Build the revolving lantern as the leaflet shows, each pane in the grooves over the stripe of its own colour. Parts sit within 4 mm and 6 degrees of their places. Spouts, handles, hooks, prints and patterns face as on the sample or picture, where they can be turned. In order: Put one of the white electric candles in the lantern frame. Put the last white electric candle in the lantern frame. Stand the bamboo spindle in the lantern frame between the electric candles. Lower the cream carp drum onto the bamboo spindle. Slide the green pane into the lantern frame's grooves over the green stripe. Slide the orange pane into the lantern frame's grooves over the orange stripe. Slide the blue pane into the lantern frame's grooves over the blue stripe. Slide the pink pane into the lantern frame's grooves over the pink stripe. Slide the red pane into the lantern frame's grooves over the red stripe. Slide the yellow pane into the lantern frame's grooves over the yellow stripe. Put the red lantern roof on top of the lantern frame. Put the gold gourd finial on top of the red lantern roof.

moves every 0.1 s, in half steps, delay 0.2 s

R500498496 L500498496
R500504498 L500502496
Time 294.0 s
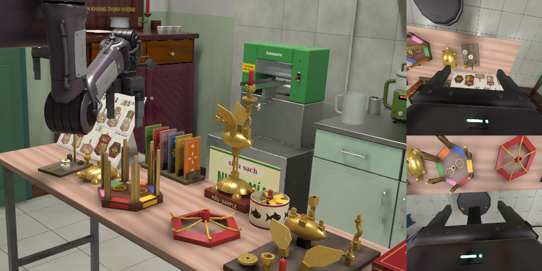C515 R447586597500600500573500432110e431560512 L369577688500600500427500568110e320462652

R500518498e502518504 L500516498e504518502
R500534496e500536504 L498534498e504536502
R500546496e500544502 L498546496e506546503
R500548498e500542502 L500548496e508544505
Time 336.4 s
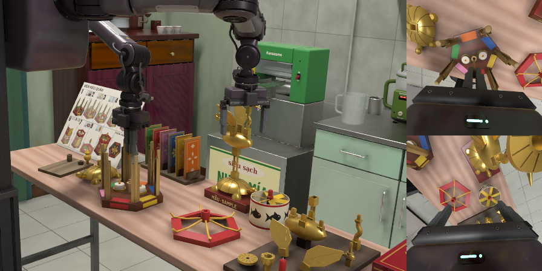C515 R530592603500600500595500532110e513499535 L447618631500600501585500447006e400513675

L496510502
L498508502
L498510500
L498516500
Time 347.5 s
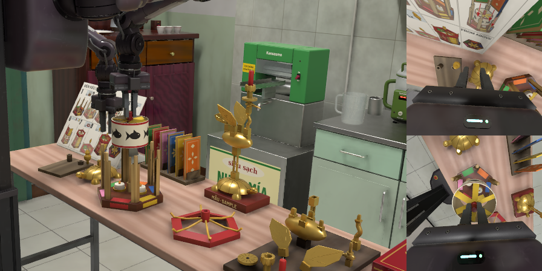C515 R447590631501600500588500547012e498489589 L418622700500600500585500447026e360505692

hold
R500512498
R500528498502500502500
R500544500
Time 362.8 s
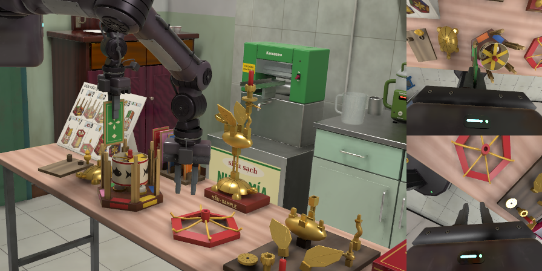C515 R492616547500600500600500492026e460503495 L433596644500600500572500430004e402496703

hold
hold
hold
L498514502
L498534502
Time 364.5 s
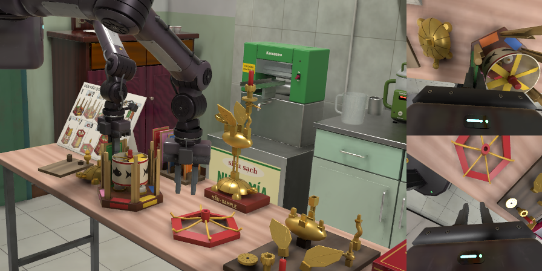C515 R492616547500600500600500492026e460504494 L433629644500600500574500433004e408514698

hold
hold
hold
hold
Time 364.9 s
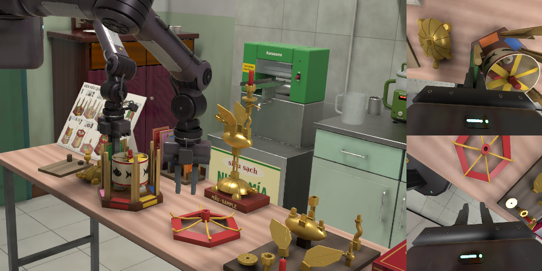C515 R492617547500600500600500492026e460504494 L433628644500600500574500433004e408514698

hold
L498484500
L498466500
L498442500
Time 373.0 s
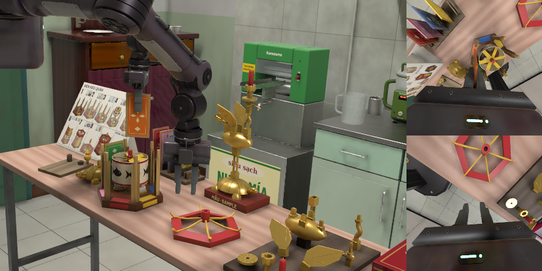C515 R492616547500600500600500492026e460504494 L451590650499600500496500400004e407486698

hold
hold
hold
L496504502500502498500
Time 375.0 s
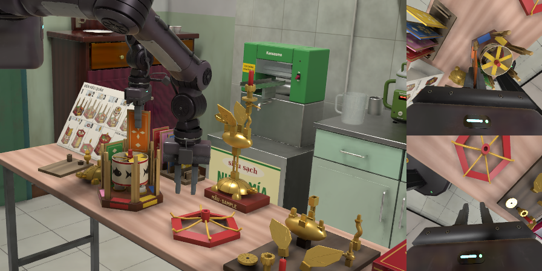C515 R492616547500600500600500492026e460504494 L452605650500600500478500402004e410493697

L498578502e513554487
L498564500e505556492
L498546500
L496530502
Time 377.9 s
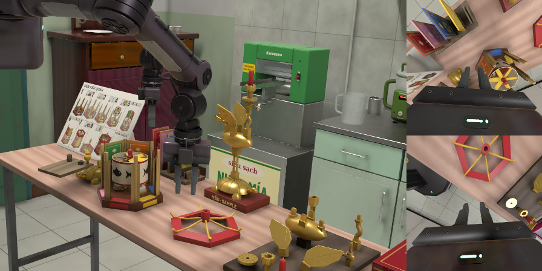C515 R492617547500600500600500492026e460504494 L464606667500600498524498403020e406502700

L548520574500444498500e517528483
L542518566500452498500e522526480
L532512549500464498500
L521504530500478498500
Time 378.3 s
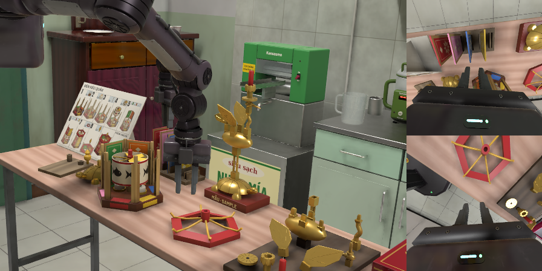C515 R492617547500600500600500492026e460504494 L475611685502600497562497422020e409507698

L509502515500488498500
hold
hold
hold
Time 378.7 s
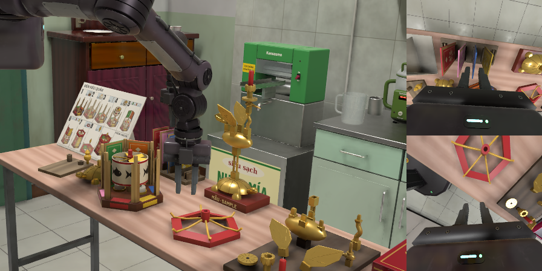C515 R492616547500600500600500492026e460504494 L480613691503600497574496433020e411508697

hold
hold
L498512500500506500500
L498526500500510500500
L498534500500510500500
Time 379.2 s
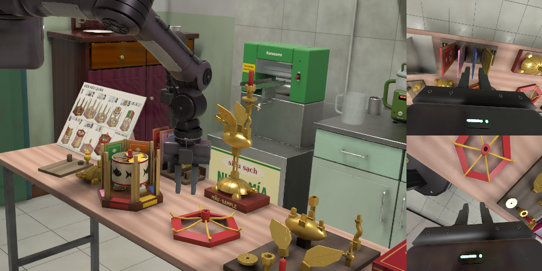C515 R492616547500600500600500492026e460504494 L480613691503600497573496432020e411509696

L498536500
L498538498500502500500
L498536498
L498534498
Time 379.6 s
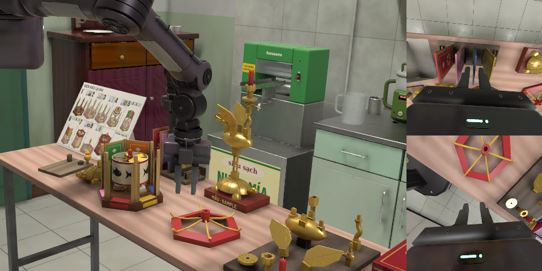C515 R492616547500600500600500492026e460504494 L480621690503600497569496428020e413513693

L498532498
L498530500
L498526498
L498514500
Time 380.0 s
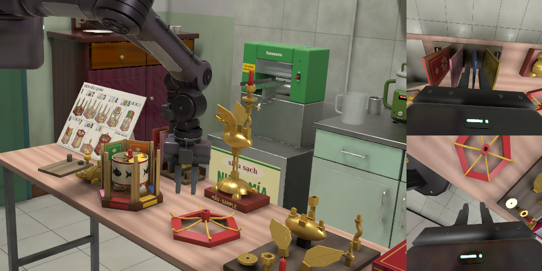C515 R492616547500600500600500492026e460504494 L480629690503600497569496428020e415518690

hold
hold
L496496500500500500480
hold
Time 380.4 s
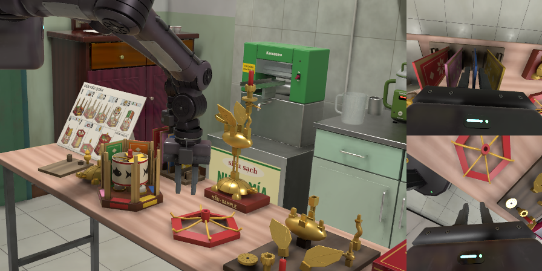C515 R492616547500600500600500492026e460504494 L480632690503600497569496428020e416520689

hold
hold
hold
hold
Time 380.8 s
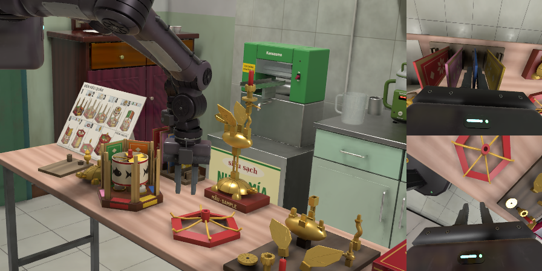C515 R492616547500600500600500492026e460504494 L480631690503600497569496428004e416519689

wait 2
L496482500
L496462500
L496436500
L496416500
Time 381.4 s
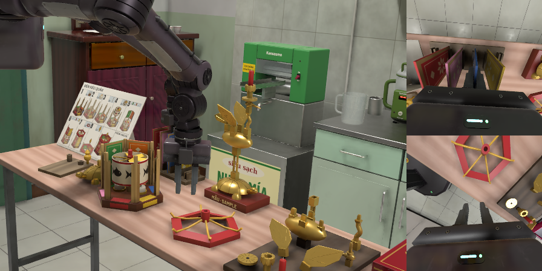C515 R492617547500600500600500492026e460504494 L480630690503600497569496428004e415519690

L498402500
L496398498
L493398487500494502500e491446509
L490402473500488502500
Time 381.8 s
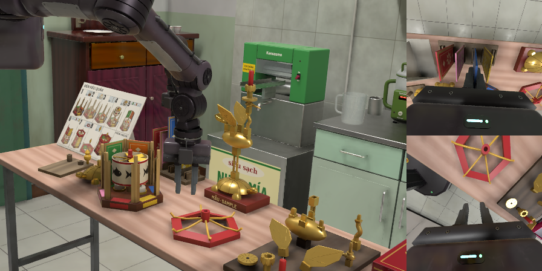C515 R492616547500600500600500492026e460504494 L480613690503600497569496428004e411509696

L484416450500476502500
L478434430502464502500e498470500
L473456413502456502500e509462489
L472474403500452502500e518468481
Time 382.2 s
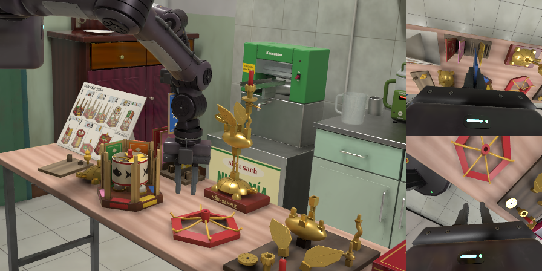C515 R492616547500600500600500492026e460504494 L479592684503600497576496435004e408499699

L471486399500450502500e522480480
L471488399500450502500e531482471
L470488401500448502500e533478465
L470490403500448502500e535488463
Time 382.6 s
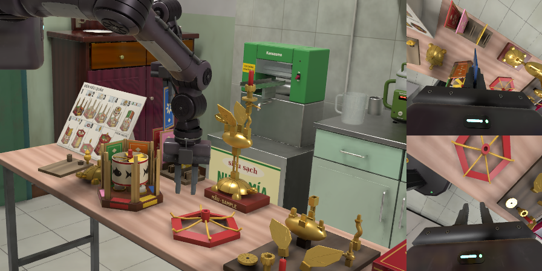C515 R492616547500600501600500492026e460504494 L473585661502600500595498470004e411491695

L472500411500454502500e535498463
L474516424498462502500e536498459
L484528454498476502500
L493530483500488500500
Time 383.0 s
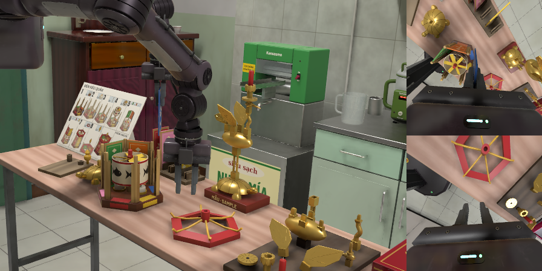C515 R492617547500600501600500492026e460504494 L467585641501600500600499505004e418488688

L496520500500496500500
hold
hold
L496498500
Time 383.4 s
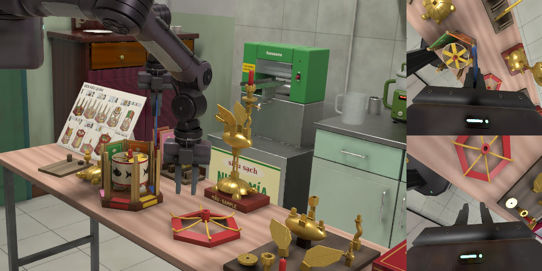C515 R492617547500600500600500492026e460504494 L466590637500600500599500513004e420490686

hold
L496504500
L496510502
L496514502498496500500
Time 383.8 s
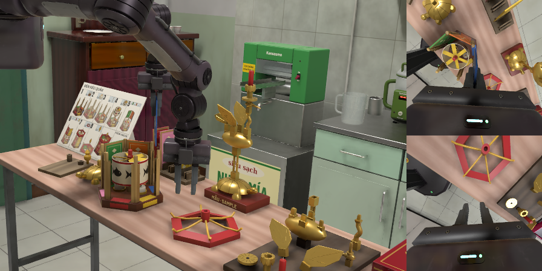C515 R492617547500600501600500492026e460504494 L466590637500600500599500513004e420490686

L496518502498490500500
L496520502500478500500
L496524502500472500500
L498526502500480500500
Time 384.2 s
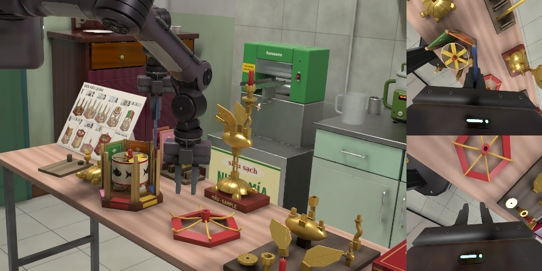C515 R492617547500600501600500492026e460504494 L466593637500600500599500517004e420493687

L498526502
L498516500
hold
hold
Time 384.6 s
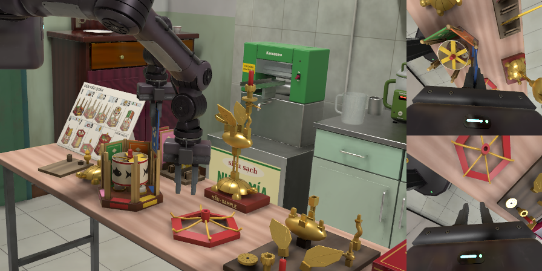C515 R492617547500600500600500492026e460504494 L466599637500600500595500531004e421497686

hold
L498514502
L498534502
L496556502e511528487
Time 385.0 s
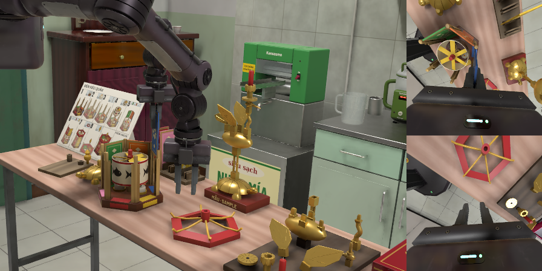C515 R492617547500600501600500492026e460504494 L466600636500600500595500530004e421497686

Re503502506 L498572502e512536483
L498580502e512542481
L496578502
L498562502
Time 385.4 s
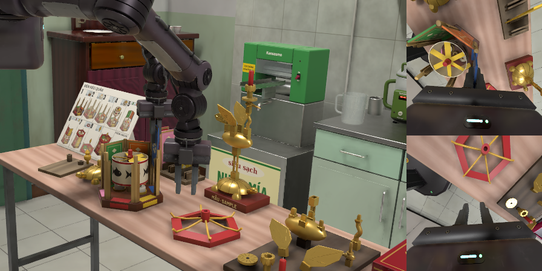C515 R492617547500600500600500492026e460504494 L466614637500600500595501530004e423503684

L498544504
L498530502
L496520502
L498510500
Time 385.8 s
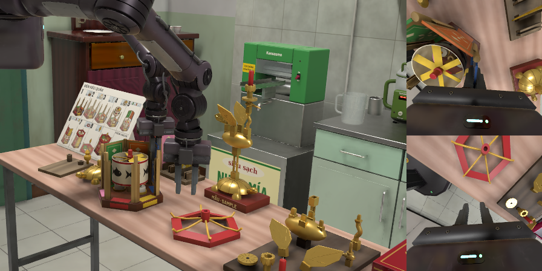C515 R492617547500600501600500492026e460504494 L466626637500600500595500530004e424511680

hold
hold
L496498502
L496498502500500500510
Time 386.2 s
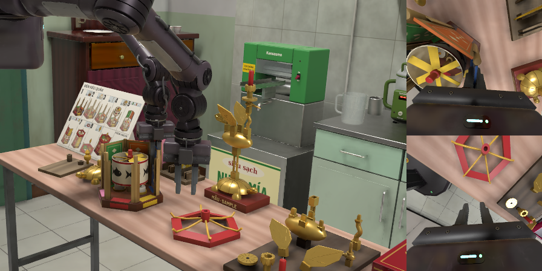C515 R492617547500600501600500492026e460504494 L466628637500600500595500530004e425513680

hold
hold
hold
hold
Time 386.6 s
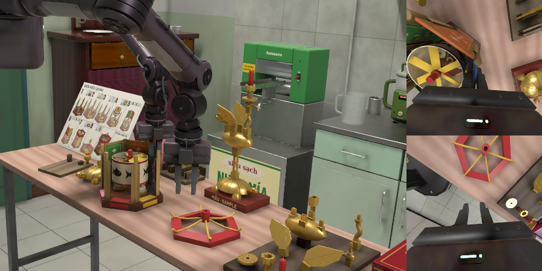C515 R492617547500600500600500492026e460504494 L466628637500600500595500530014e425513680

hold
hold
L498484502
L498464502
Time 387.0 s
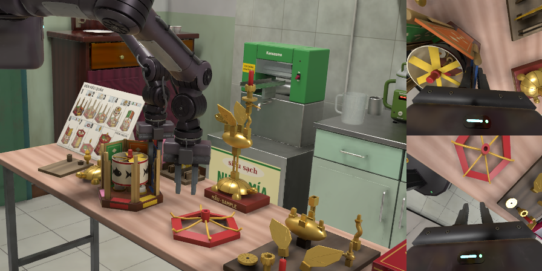C515 R492617547500600501600500492026e460504494 L466628637500600500595500530014e425513680

L498438502
L498418504
L499408516500508498500e488440523
L499414534500518498506
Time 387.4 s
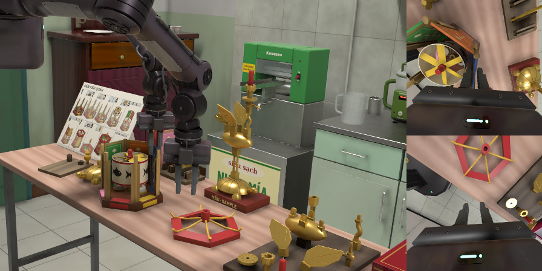C515 R492617547500600501600500492026e460504494 L466616637500600500595500530014e423506683

L504446565500532500500
L508480591500546500500
L509504603500552500500
L509516603500554498500
